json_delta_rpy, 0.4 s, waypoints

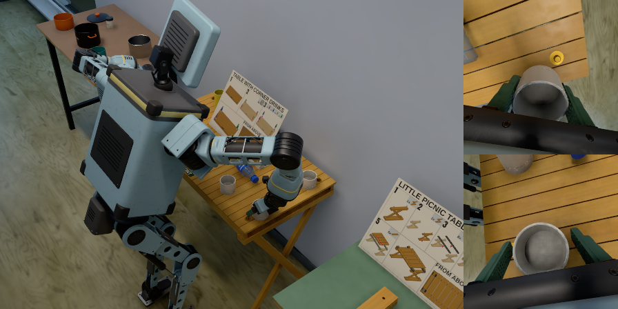R 318 -310 769, 0 58 -81, 100 0 -1, 92. L 306 526 797, -1 -1 -100, -86 51 1, 66. Base. Camera -629 -1434 2251, 45 63 -63, 81 -59 -1

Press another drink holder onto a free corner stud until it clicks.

{"right": {"position": {"x": 0.3, "y": 0.2, "z": -0.2}, "rotation": {"roll": 0.0, "pitch": -0.1, "yaw": -0.1}, "grip": 0.48}, "left": {"position": {"x": -0.2, "y": 0.1, "z": 0.2}, "grip": 0.51}, "base": {"forward": 0.2, "left": 0.0, "turn_left": 0.0}}
